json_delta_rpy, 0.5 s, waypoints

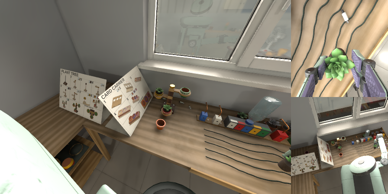R 652 -377 135, 0 -1 -100, -78 -63 0, 47. Base. Camera 228 45 573, 65 41 -64, 53 -85 0

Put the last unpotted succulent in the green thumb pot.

{"arm": {"position": {"x": 51.9, "y": 166.3, "z": 82.0}, "rotation": {"roll": 0.7, "pitch": 0.3, "yaw": -1.7}, "grip": 0.31}, "base": {"forward": 0.0, "left": 0.1, "turn_left": 0.0}}
